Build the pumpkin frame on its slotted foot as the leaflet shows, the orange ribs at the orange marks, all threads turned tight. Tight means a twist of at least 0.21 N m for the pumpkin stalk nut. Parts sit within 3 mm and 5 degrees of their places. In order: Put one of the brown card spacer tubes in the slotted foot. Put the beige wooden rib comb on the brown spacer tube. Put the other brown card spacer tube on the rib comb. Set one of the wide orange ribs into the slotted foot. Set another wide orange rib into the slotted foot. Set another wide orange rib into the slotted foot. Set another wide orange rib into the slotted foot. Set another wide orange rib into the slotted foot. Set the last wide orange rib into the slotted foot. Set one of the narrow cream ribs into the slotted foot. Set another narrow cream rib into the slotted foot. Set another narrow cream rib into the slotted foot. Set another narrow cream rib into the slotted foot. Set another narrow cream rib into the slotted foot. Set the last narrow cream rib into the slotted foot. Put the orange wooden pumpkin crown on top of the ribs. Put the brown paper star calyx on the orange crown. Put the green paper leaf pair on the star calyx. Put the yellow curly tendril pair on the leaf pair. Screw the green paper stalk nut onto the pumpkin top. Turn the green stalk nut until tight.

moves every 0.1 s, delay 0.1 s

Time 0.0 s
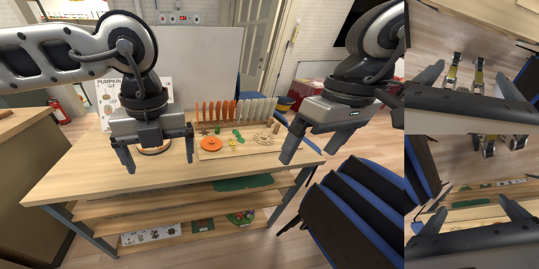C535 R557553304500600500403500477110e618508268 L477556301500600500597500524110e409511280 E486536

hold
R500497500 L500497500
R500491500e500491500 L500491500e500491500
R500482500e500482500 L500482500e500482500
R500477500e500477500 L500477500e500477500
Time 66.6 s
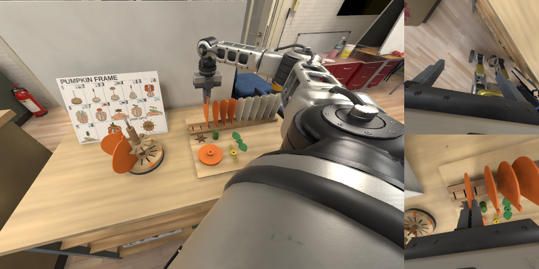C545 R503584388500600500598500522003e560532344 L413553225500600500567500574110e393520159 E452545

R446481476500499500500
R443483474500497500500e460492508 Le500500499
R442485474500492500500
R442485474500487500500
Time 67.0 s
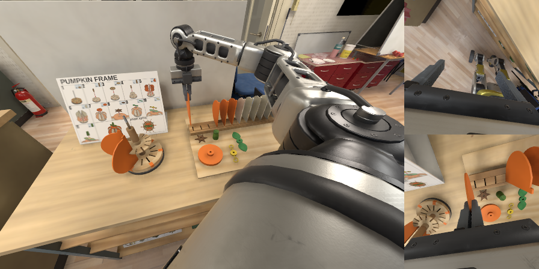C545 R481575379500600500597500524003e545530348 L413553225500600500567500574110e393520159 E452545

R442486473500483500500
R441486474500481500500
R441486474500480500500
R442487474500481501500
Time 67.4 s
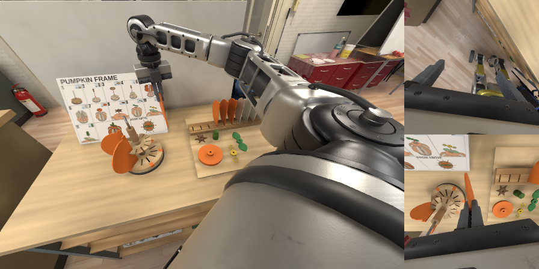C545 R455569367501600500589500546003e523527347 L413553225500600500567500574110e393520159 E452545

R446489476500484501500
R452492478500488500500
R461496482501493500500
R470500487501496501500
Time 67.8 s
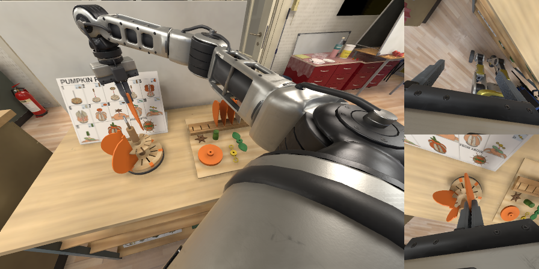C545 R432564356501600499575500566003e500523339 L413553225500600500567500574110e393520159 E452545

R483506493
R494510498
R499508500
hold
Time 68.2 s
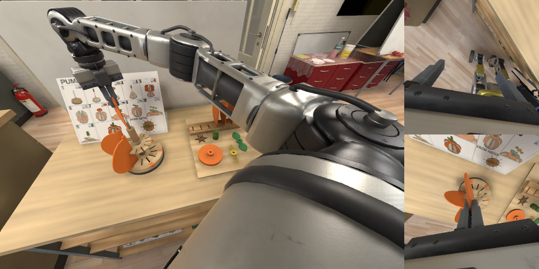C545 R423566353500600500572500569003e492523335 L413553225500600500567500574110e393520159 E452545

hold
hold
R500504500
R499508500
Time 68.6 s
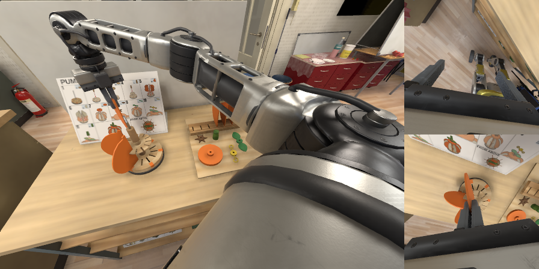C545 R423567353500600500573500569003e492524335 L413553225500600500567500574110e393520159 E452545

R499510500
R500511500
R500513500
R500516500
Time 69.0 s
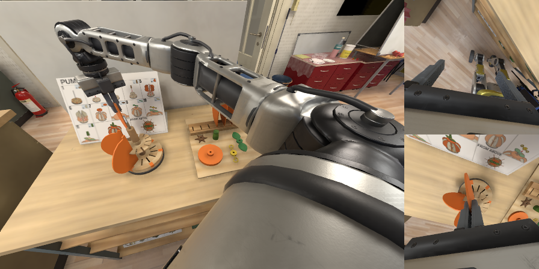C545 R423572353500600500573500569003e492526335 L413553225500600500567500574110e393520159 E452545

R500520500
R500523500
R500523500
R500523500
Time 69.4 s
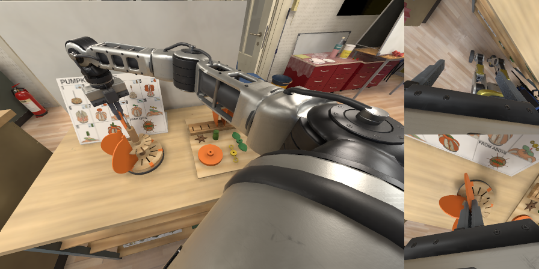C545 R423581353500600500573500569003e492530335 L413553225500600500567500574110e393520159 E452545

R500523500
R500522500
R500517500
R500512500
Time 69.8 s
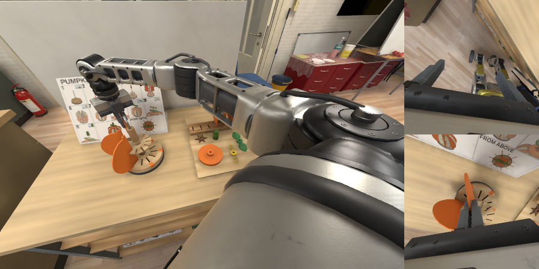C545 R423590353500600500573500569003e493535335 L413553225500600500567500574110e393520159 E452545

R500506500
hold
R500501500
hold
R500501500499501500511
hold
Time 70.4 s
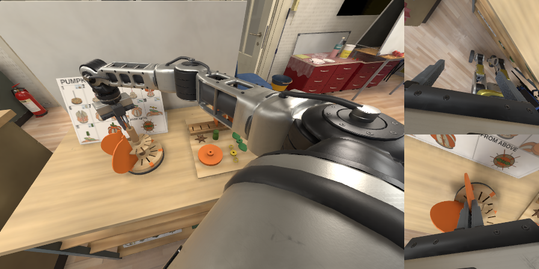C545 R423592353500600500573500569003e493536335 L413553225500600500567500574110e393520159 E452545

R500501500500500500500
hold
hold
hold
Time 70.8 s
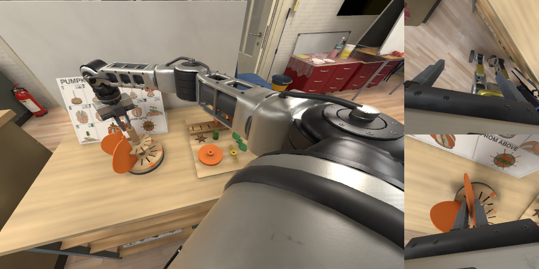C545 R423593353500600500573500568014e493537335 L413553225500600500567500574110e393520159 E452545

hold
hold
R500490500
R500480500
